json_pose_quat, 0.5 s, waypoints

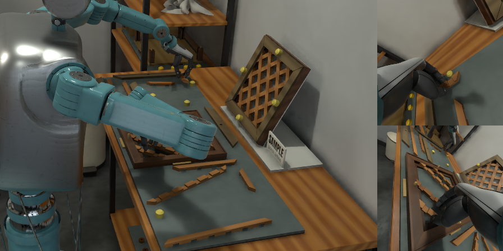R 366 -39 59, 0 0 -100, 76 65 0, 26, tips 15 27 125, 21 67 126, 4 67 126. L 681 448 52, 0 0 -100, -100 -4 0, 11, tips 15 -32 125, 21 -57 126, 4 -59 125. Base. Camera -177 -1454 965, 38 79 -48, 92 -39 8
{"right": {"position": [0.366, -0.039, 0.059], "rotation": [0.001, 0.418, 0.909, 0.000], "gripper": 0.026, "thumb": [0.015, 0.027, 0.125], "index": [0.021, 0.067, 0.126], "middle": [0.004, 0.067, 0.126]}, "left": {"position": [0.681, 0.448, 0.052], "rotation": [0.000, -0.722, 0.692, -0.002], "gripper": 0.011, "thumb": [0.015, -0.032, 0.125], "index": [0.021, -0.057, 0.126], "middle": [0.004, -0.059, 0.125]}, "base": [0.000, 0.000, 0.000]}

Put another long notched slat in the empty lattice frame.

{"right": {"position": [0.387, -0.109, 0.082], "rotation": [-0.002, 0.210, 0.978, -0.002], "thumb": [0.015, 0.026, 0.125]}, "left": {"position": [0.658, 0.389, 0.082], "rotation": [0.001, -0.551, 0.835, -0.002], "gripper": 0.000, "thumb": [0.017, -0.046, 0.120], "index": [0.020, -0.048, 0.123], "middle": [0.005, -0.055, 0.124]}}
